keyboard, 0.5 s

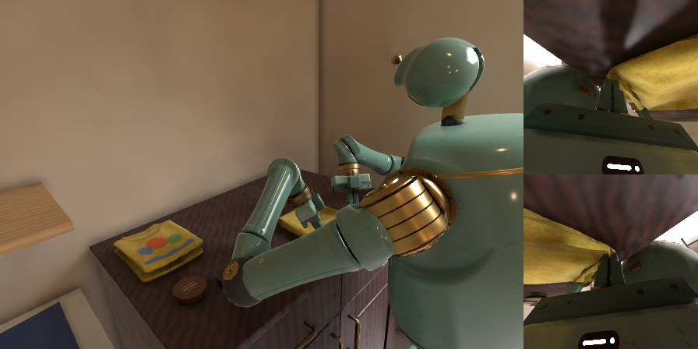R 256 450 817, 2 87 -49, 100 0 4, 3. L 143 450 711, 49 87 -4, 7 1 100, 2. Base. Camera 487, -2 35 94, 100 6 0

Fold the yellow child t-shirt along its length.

R> d3 f1 s2 z30 L> d2 f1 s3 z28
